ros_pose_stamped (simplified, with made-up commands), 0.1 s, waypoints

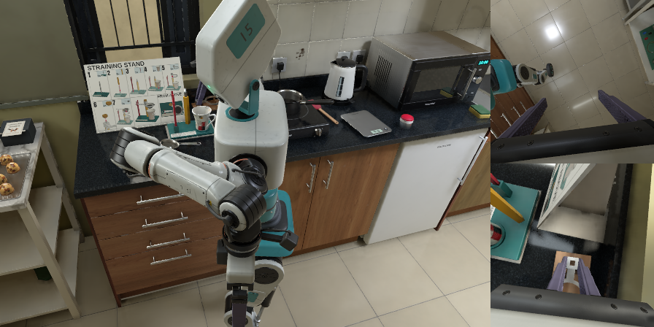R 311 -734 942, 29 12 -95, 39 -92 0, 25. L 55 520 1173, 0 0 -100, 0 100 0, 128. Base. Camera 55 937 1850, 0 -79 -62, -100 -2 3
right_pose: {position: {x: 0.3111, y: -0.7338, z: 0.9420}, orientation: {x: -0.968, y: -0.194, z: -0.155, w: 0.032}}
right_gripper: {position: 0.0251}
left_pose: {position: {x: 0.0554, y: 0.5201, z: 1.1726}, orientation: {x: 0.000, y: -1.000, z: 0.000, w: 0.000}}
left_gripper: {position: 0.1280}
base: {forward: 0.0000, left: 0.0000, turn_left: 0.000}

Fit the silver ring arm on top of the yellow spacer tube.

right_pose: {position: {x: 0.3132, y: -0.7074, z: 0.9923}, orientation: {x: -0.980, y: -0.122, z: -0.157, w: 0.020}}
right_gripper: {position: 0.0004}
left_pose: {position: {x: 0.0553, y: 0.5204, z: 1.1724}, orientation: {x: 0.000, y: -1.000, z: 0.000, w: 0.000}}
base: {forward: -0.0003, left: 0.0000, turn_left: 0.000}
